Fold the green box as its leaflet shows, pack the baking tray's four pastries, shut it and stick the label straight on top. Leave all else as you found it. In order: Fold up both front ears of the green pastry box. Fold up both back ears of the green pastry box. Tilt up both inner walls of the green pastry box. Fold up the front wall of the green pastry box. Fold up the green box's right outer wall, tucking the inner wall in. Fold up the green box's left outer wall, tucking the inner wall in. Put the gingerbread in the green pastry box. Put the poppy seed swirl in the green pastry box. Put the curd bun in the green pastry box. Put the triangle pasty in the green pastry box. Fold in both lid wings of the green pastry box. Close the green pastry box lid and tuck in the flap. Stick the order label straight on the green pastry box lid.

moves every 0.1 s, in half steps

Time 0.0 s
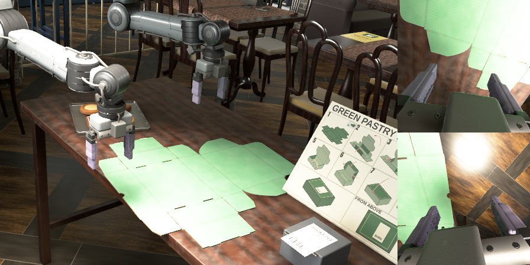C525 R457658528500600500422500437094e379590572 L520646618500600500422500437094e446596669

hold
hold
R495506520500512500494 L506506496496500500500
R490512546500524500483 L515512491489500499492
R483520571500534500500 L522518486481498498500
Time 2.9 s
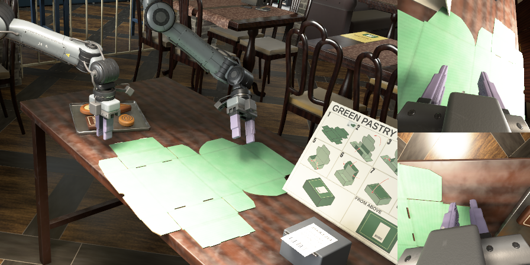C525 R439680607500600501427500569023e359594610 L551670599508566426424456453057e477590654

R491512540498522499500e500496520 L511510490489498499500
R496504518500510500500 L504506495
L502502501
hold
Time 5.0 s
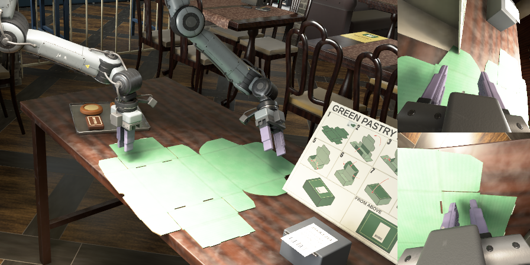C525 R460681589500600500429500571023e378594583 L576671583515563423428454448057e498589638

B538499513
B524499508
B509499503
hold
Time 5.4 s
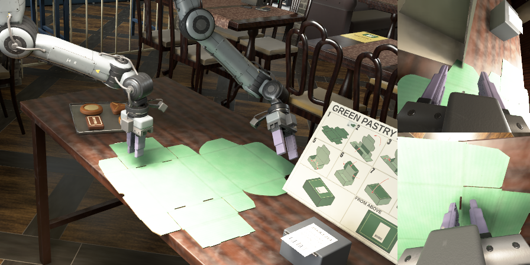C525 R467681583500600500428500569023e387594573 L582671580516563424429454447057e505589631

hold
hold
hold
hold
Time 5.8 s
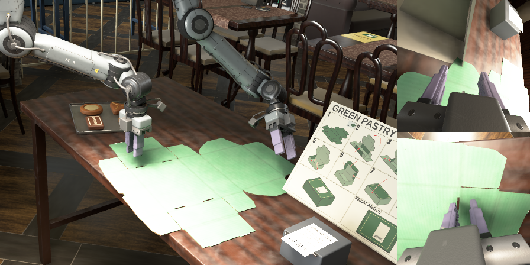C525 R466681584500600500428500569023e386594573 L582671581516563424429454447057e505589632

hold
R494504517500510500495
R489508533500518500500
R492508527500512500500e499498506
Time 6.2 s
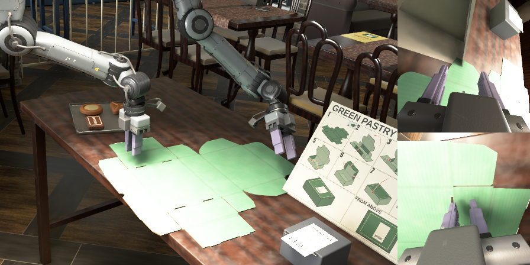C525 R465682588500600500433500575023e386593576 L582671581516563424429454447057e505589631

Re496504485
R499502502500504500490e495504482 L501500498
R487508534500518500500e497496512
R478516562500532500500e499492530
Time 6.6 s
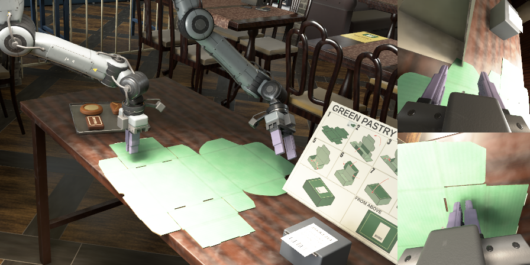C525 R463684593500600500441500581008e386593575 L582671580516563424429454447057e505589632

R486512551502524501500e498498508 L500500504
R498504514e498508475
Re496510461
R499500497500500500500e496508461
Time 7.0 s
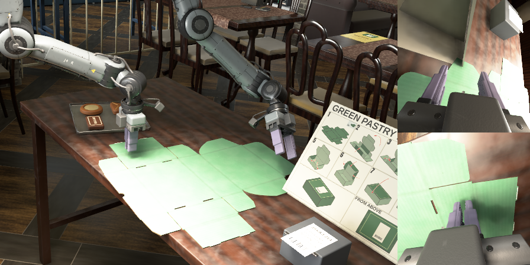C525 R462685597500600500447500585008e386594572 L582671581516563424429454447057e505589631

R498500504500502500491e499506464
R489508528500516500500e502500496
R480518559500532500500e504492535
R477518569500534500500 L500500504
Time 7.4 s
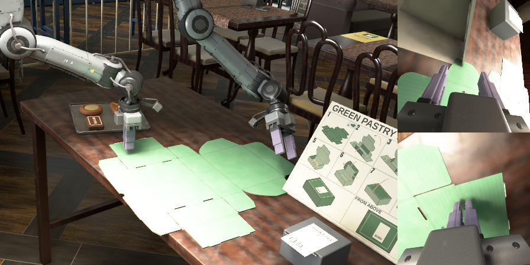C525 R459687606500600500462500592004e386594572 L582671581516563424429454447057e505589632

R485512552500526500500 L500500504
R493506525500514500500
R497502507
hold
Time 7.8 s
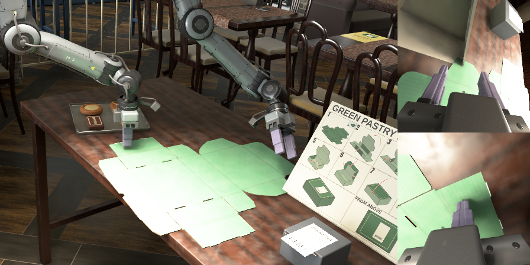C525 R457689611500600500470500595000e387593577 L582671581516563424429454447057e505589632

hold
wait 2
R498510499 L511500485
R498518499e503502495 L523502469
R501516498e504504491 L532500460
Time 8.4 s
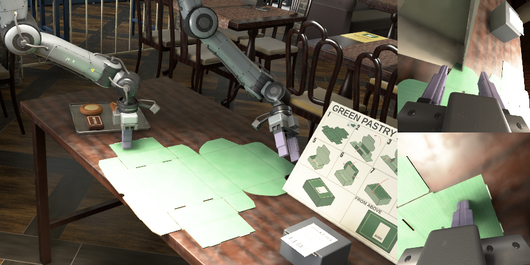C525 R457691611500600500470500595000e388593577 L585672577516563424429454447057e508587631

R502512496e504502491 L534500459501498498492
R500510500e505500494 L529500465
R499510502e504500495 L522500471500500500485
R499514502e504500495 L521500474
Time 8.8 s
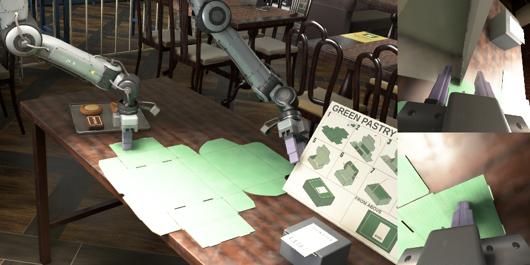C525 R457692611500600500470500595000e389593575 L591672568517562424429454447042e518582629

R499518502e506500496 L521500479
Re505500498 L512500488
L506500496
hold
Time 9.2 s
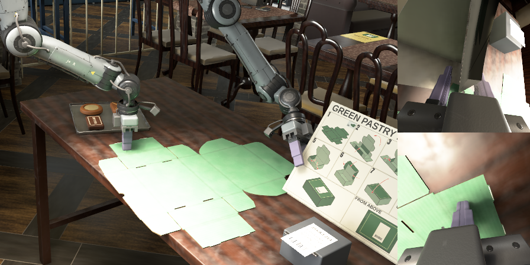C525 R457692611500600500470500595000e389594574 L593672566517562424429454447042e525577629

L504498502500500500460
L501498503500500500460
L501498503500500500460
hold
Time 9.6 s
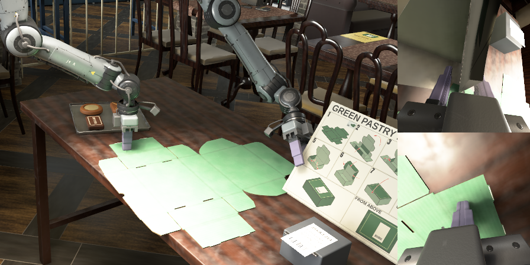C525 R457692611500600500470500595000e389594574 L593672566517562424429454447038e524577629

hold
L502500501500500500469
hold
hold
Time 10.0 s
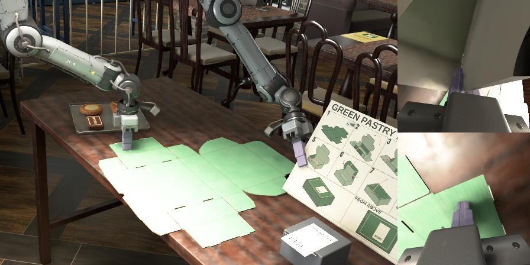C525 R457692611500600500470500595000e389594574 L593671566516562423430453447007e525577629

hold
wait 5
R488518501
R477518503501496498500
R466518502502494501500e479498508
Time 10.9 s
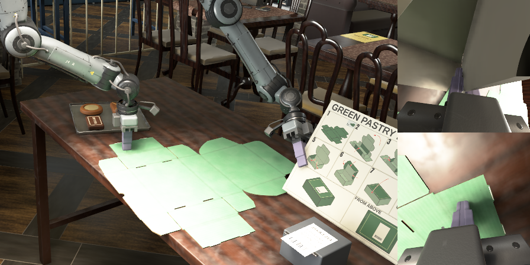C525 R457692611502600500469501595000e388594574 L593671566516562423430452447007e525577630

R454518503501494503500e475496511 Le489506491
R446520504500494504500e472498507
R443520500499494506500e473498505
R443520500499494506500e473498505
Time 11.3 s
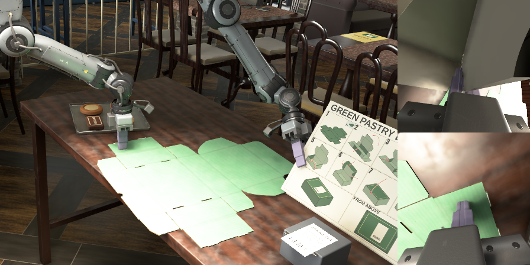C525 R453692612503600500466501594000e383594575 L592672566515562423430451447007e524578629

R445520499499494506500e475498506 L510500502505500494500
R453520498
hold
hold
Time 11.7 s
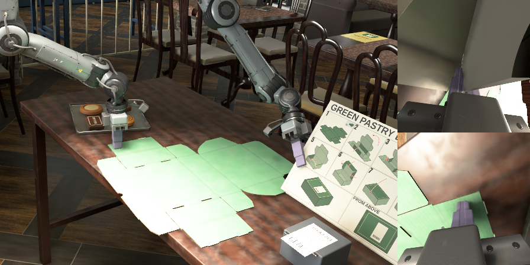C525 R449692612503600500464501593000e380593575 L592671566515562423430451447007e523578629

hold
hold
R475518497 L509500500e492508494
Re492512498 Le479524488
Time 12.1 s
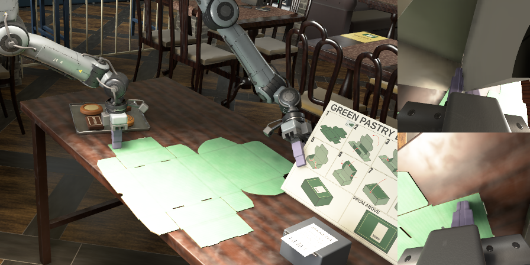C525 R449692612502600500463501593000e380594575 L592671566516562423430452447007e523579629

Re489520495 Le466540482
Re485528493 L509498500e461550480
Re484534491 Le461554480
Re485538489 Le465554480
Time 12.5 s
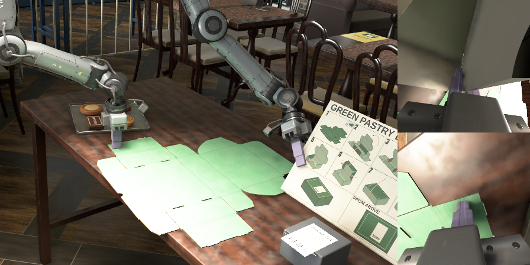C525 R449692612502600500463501593000e378600573 L592671566515562423430451447007e515589626

Re487540490 Le469554481
Re488540488 Le473550481
Re491540487 L510498498e480544482
Re492536488 Le483538485
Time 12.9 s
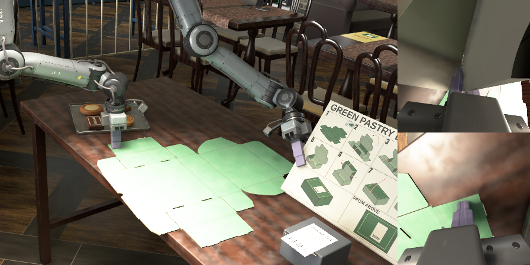C525 R448692612502600500463501593000e377609569 L592672566515562423430451447007e510599622

Re493530490 L510500498e488532488
Re494522495 Le492524490
R481520498
Re490506502 Le497508497
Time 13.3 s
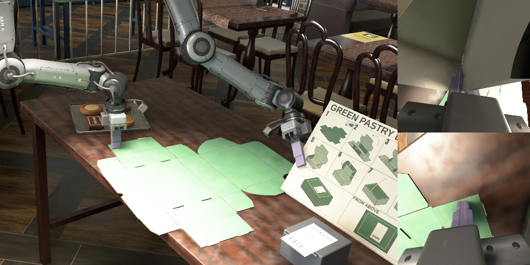C525 R448692612502600500463501593000e378614566 L592672566515562423430451447007e508605620

hold
hold
hold
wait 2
Re491500496
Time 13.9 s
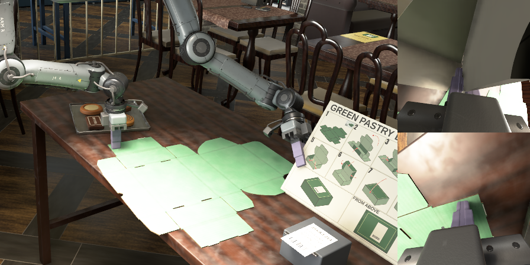C525 R448692612502600500463501593000e378615566 L592672566515562423430451447007e508605620

hold
R480516495e493502490 L512498497505500494530
R478508496499500506500 L515498496507502490500
R485498489501500507500 L520496496509502489500
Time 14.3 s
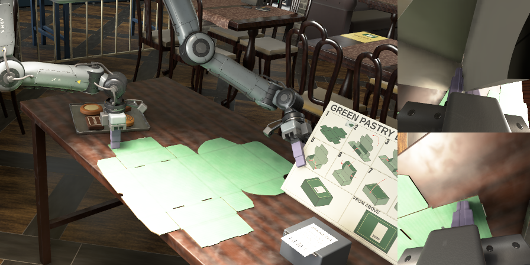C525 R447692612501600500463500593000e378615563 L592672566516562423430452447008e508605620

R514486478e506498507
R550478463501500498500e517498515
R567486449501500494500e519498511
R573498437501500494500 L500502500501500498500
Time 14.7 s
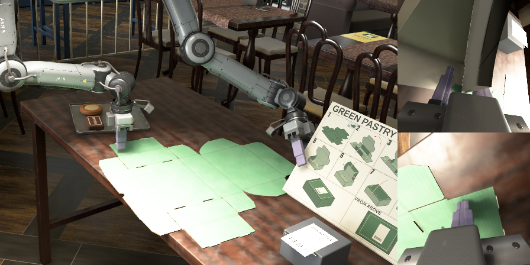C525 R455689604501600501463500593000e380615564 L594671566518564425428457446037e508605620

R576502429501500494500
R576502431500500491500
R574502430500500491500
R574502430500500491500
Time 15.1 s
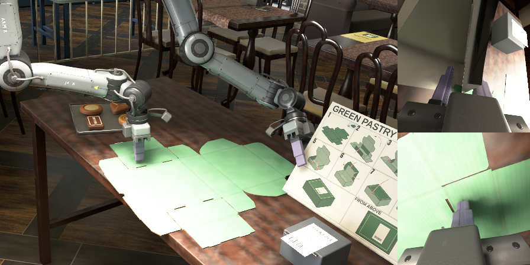C525 R472689588507600501463501593000e386615566 L594671566518564425428457446037e507605620

R576502431502500492500e537498501
R575502433502500492500
R574502430500500491500
R568502439499500493500e546496490
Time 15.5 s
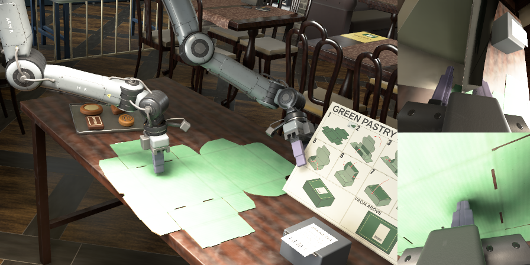C525 R488690573513599502463503593000e395614567 L594671566518564425428457446037e507605620

R553500452500500496500e538496480 L500500500
R536500466500500496500e524498482
R516500485e509500491
R503500497
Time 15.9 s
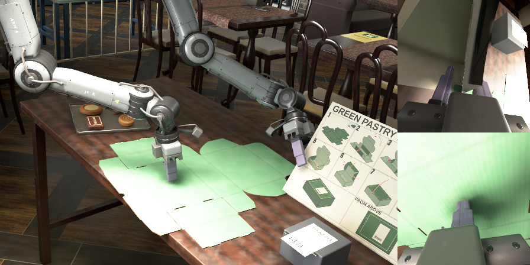C525 R497690565515599502463504593000e401614563 L594671566518564425428457446037e507606620

hold
hold
hold
hold
Re496512498 Le498512495
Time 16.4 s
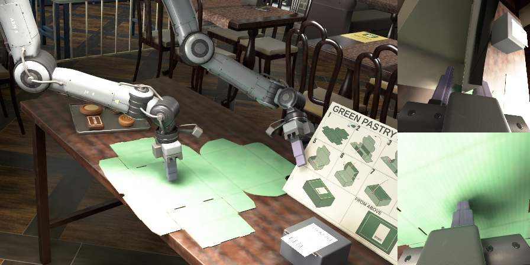C525 R497690565515599502463504593000e401614563 L594671566518564425428457446037e507605620

R500500500e495522497 L500498500e495520491
Re494526495 Le493526490
R500498500e494530493 Le493528490
Re494534493 Le494532489
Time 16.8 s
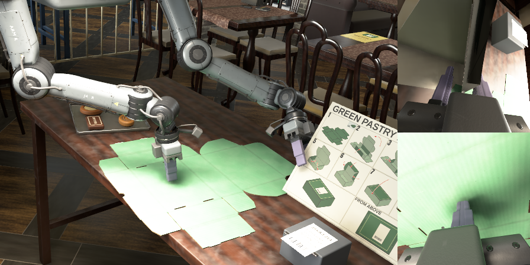C525 R497690565516599502463504593000e400619562 L594671566518564425428457446037e506611618

Re495538491 Le495534487
Re496540489 Le498534486
Re499540488 Le500534485
Re499540488 Le500534485
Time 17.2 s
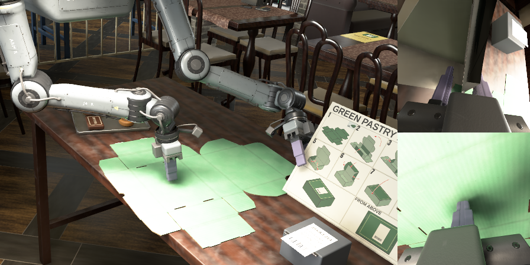C525 R497690565516599502463504593000e399628560 L594671566518564425428457446037e505619615

Re499540488 Le502532486
Re501540487 Le505532485
Re502540486 Le508532484
Re503536488 Le508528486
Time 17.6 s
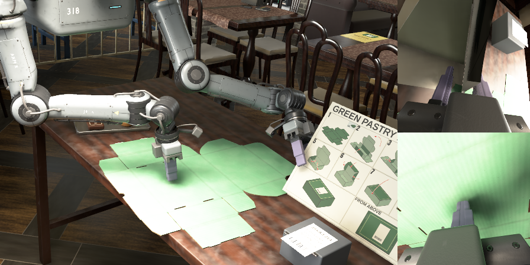C525 R497690565516599502463504593000e399637557 L594671566518564425428457446037e506626611

Re502530490 Le508522488
Re502524492 L500502500e507516490
R500502500e503520495 Le506514492
Re503514499
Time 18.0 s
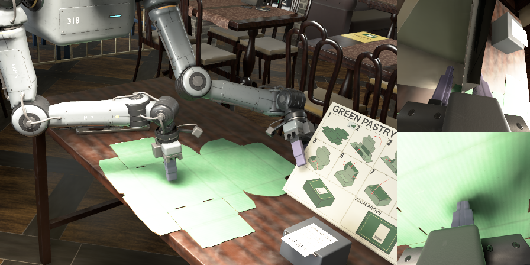C525 R497690565516599502463504593000e400643555 L594671566518564425428457446037e507630609

hold
hold
R500502500
hold
hold
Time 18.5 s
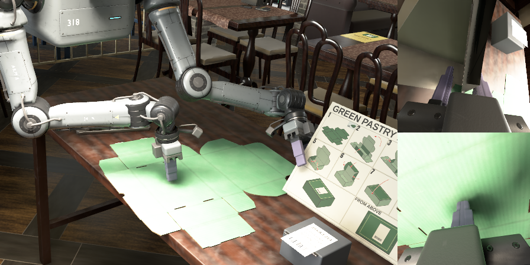C525 R497690565515599502463504593000e400644555 L594671566518564425428457446037e507631609

R511502501501500498500 L504506491490494493500
R519504502 L507508479478488486500
R514506502501500498500 L506512472471484482500
R510508498 L512512470465480480500
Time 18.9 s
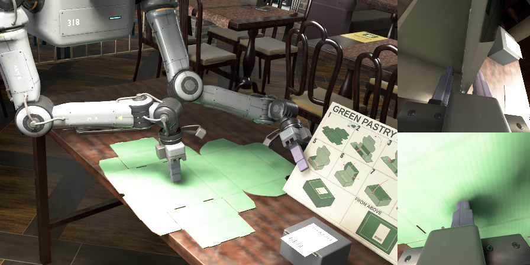C525 R500691565517599502463504593000e402643556 L596673561531547418428455447037e501633608

R505510498 L510510474468482479500
R502510501 L507508479475486482463
R502512501 L505506489486490492500
R502516501
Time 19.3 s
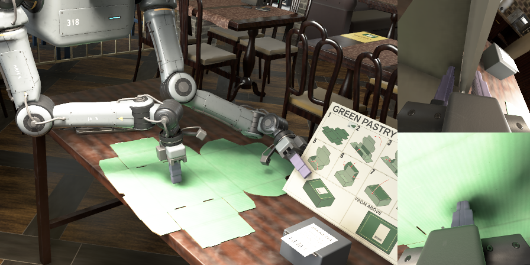C525 R500692565517599502463504593000e402643557 L597674557543531415428454447026e496634607

R502522501
R502526501
hold
hold
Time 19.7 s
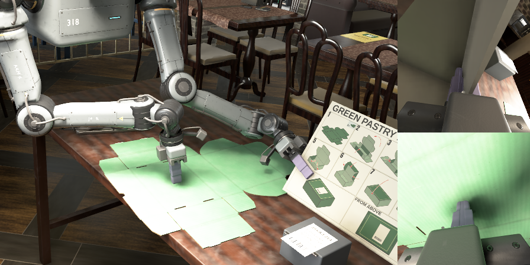C525 R500692565516599502463504593000e403643557 L597674557543530415429452448007e496634607

hold
R499528502 L505500503
R497528501 L510500502
R495530502 L512498503
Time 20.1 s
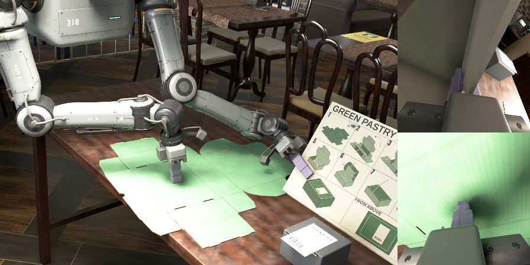C525 R500692565517599502464504593000e402643556 L597675557542530415430452448007e496634607

R493530501 L514498502
R490532502 L519498502
L521498503
R488532501 L521498503505500494500
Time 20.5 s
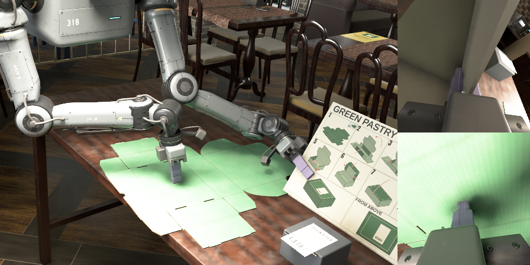C525 R501692565518598502464505593000e402643557 L598675557542530414430451448007e497634607

hold
hold
R484534501 L519498502
R484536501 L521498503
R481538502500500504500 L525498503
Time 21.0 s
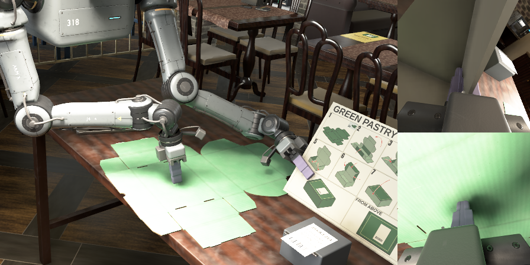C525 R501692565519598502464505593000e401643557 L598675557542530414429451448007e497634607

R479540502
R478542501 L530498503
R475546502 L531498503
L532498502
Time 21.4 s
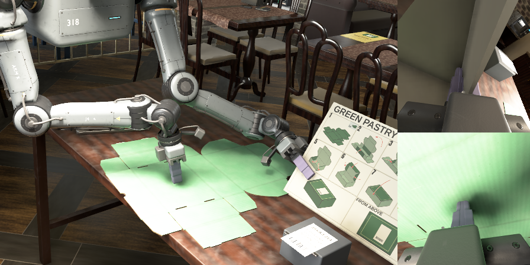C525 R501692565521598502464506593000e400643557 L598675557542530414429452448007e497634607

R471550502 L531498503
hold
hold
L532498502504502495500
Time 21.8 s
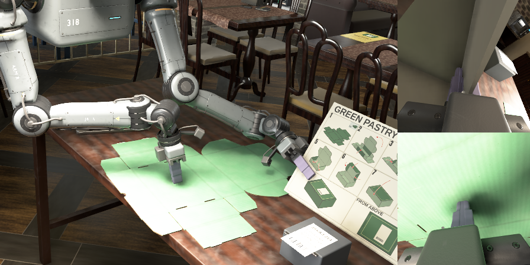C525 R501692565522598501464507593000e400643557 L598675557542530414429452448007e498634607

L531498499504506495500
L529496498505510494500
L530496496503512493500
L529496494503512495500
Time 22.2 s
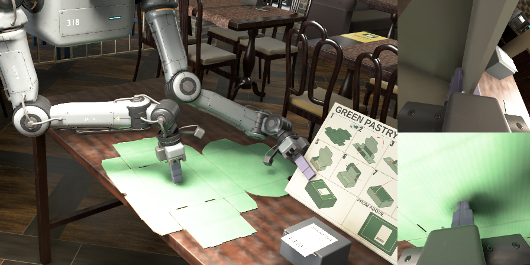C525 R501691565523597502464507593000e400643557 L599675556539531413427453450008e499634608

L527496495500514496500
L519498498500516496500
L517500497502516496500
L516500494502520496500
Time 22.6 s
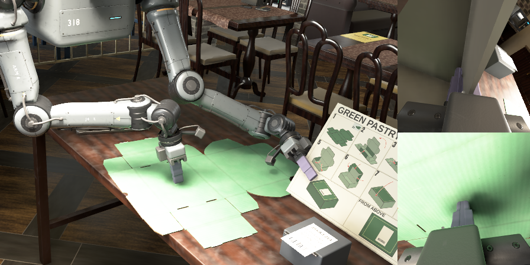C525 R502692565523597502464507593000e400643557 L599675555537532412426453452009e501634609

L516498494500520496500
hold
L518498495499516497500
hold
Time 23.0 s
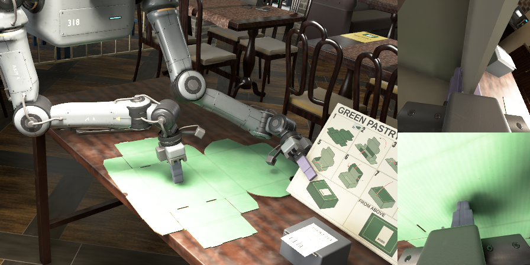C525 R502692565523597502464507593000e400643557 L599675555535531412425454454009e503633610

hold
L517498497499518497500
L518498499
L518500504499518497500e565482530
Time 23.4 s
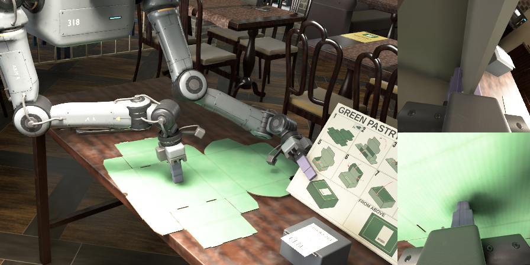C525 R502692565523597502464507593000e400643557 L599674555534531411424454455010e504633611

L517500506499520497500
L516500508
L519500511501518498500
L519498515501520498500
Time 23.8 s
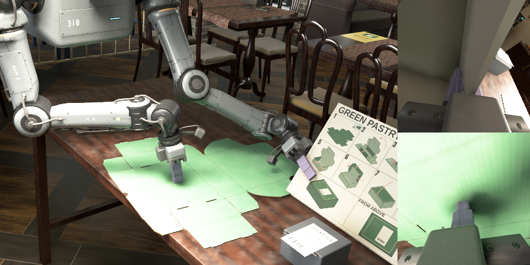C525 R501691565523597502463507593000e400644557 L599674555531530410423453457011e505633611

L518500517501520498500
L518502519502520496500
L521496525503522495500
L522494528
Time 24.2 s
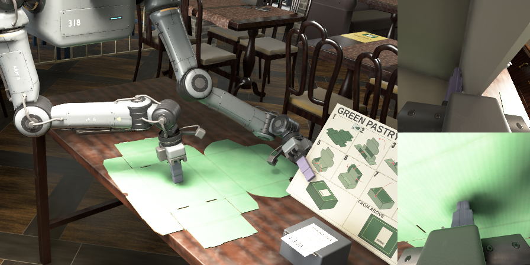C525 R501692565522598502463506593000e400644557 L598675554528531409423451460012e507632613

L523494531502520492500
hold
hold
R465550495
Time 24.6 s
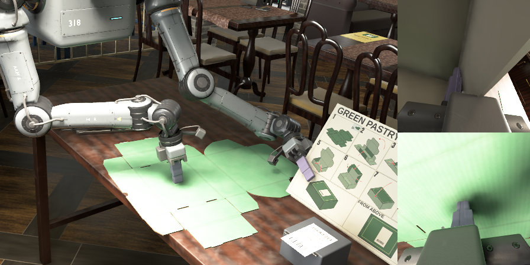C525 R501692565521598502463506593000e400644557 L598675554526531408422451462013e508632614

R464548492
R464548488 L525494531
R465548484
R466548482
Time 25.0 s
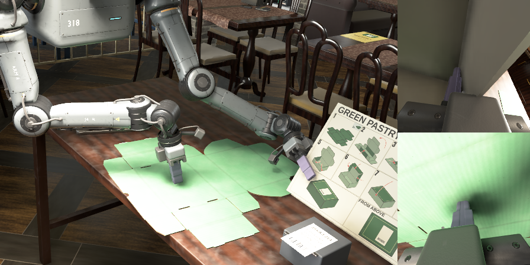C525 R501691564522597503463505593000e400644558 L599675556527531409422451461014e510632614

R465548480
R465548480
R466548478
hold
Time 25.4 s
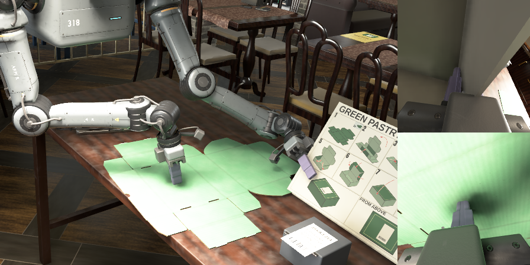C525 R500691563522598504463504593000e399644559 L599674556527531409422452461014e510632614

hold
hold
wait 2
R472546480
R472546474
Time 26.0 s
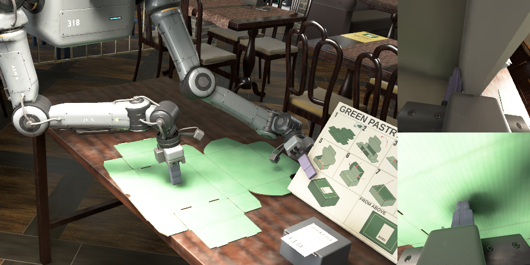C525 R500691563521598504463504593000e399644558 L600674557527531409421452461013e510632615

R472548470
R473548468
R470546469
R472546465
